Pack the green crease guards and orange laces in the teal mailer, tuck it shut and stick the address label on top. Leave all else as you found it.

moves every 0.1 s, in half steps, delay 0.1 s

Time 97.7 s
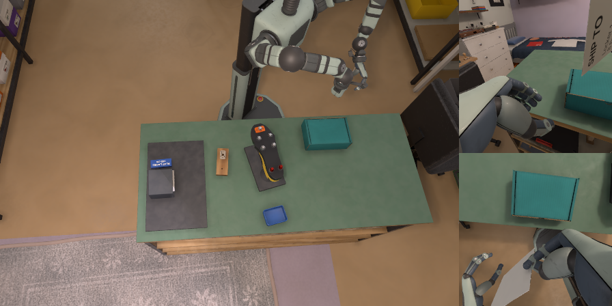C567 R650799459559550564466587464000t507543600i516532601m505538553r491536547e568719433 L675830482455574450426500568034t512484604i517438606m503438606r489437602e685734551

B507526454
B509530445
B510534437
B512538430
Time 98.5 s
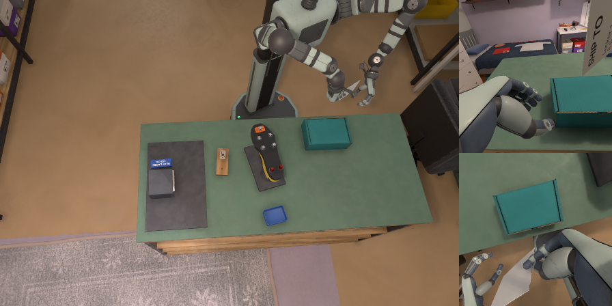C567 R645799447579550536454587479000t507543600i516532601m505538553r491536547e559719455 L678831460439574471458500591034t512484604i517438606m503438606r489437602e712734519

B513541423
B512539427
B511536432
B510532440
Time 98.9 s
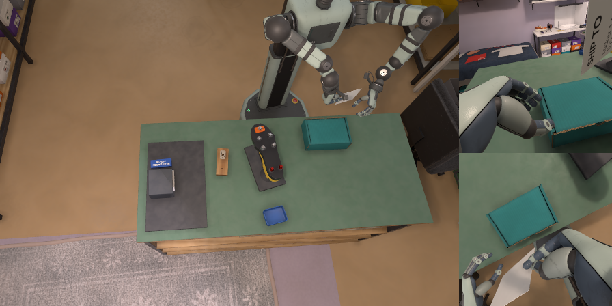C567 R641799441585550518451587490000t507543600i516532601m505538553r491536547e558719468 L675831447434574485479500598034t512484604i517438606m503438606r489437602e721734497

B508528448
B507523458
B505517468
R497498503 B503511480
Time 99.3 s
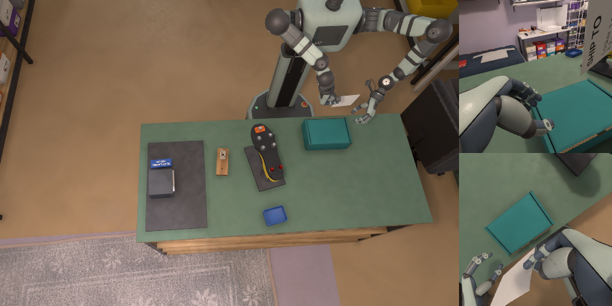C567 R637799438586550507450586496000t507543600i516532601m505538553r491536547e558719475 L672831439433574494492500600034t512484604i517438606m503438606r489437602e724734483

B501505491
hold
hold
hold
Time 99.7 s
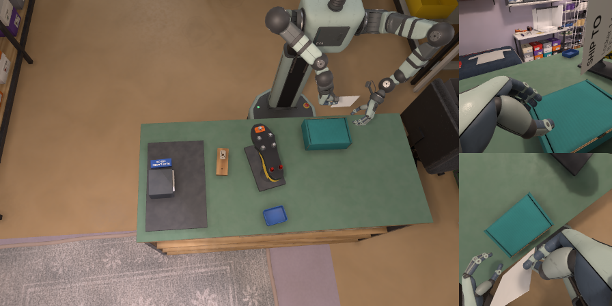C567 R636799438586550506450587497000t507543600i516532601m505538553r491536547e558719477 L671830438433574495493500600034t512484604i517438606m503438606r489437602e725734482

hold
hold
R497532495505514505500
R491566485511528511500
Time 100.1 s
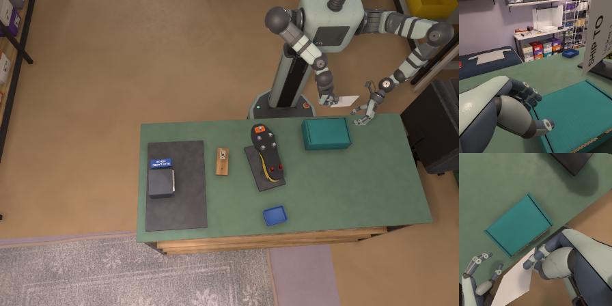C567 R636802438586551503449586500000t507543600i516532601m505538553r491536547e560720475 L671830438433574495493500600034t512484604i517438606m503438606r489437602e725734482

R489590478514538516500
R490596477516542517500
R489592478516542517500
R490582483513538514500
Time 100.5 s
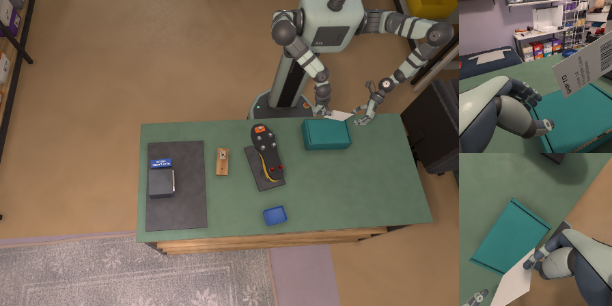C567 R634822432577562486443578526000t507543600i516532601m505538553r491536547e568728466 L671831438433574495493500600034t512484604i517438606m503438606r489437602e725734482

R491568485509530513500
R492554490508524510500
R495530495505514505500
hold
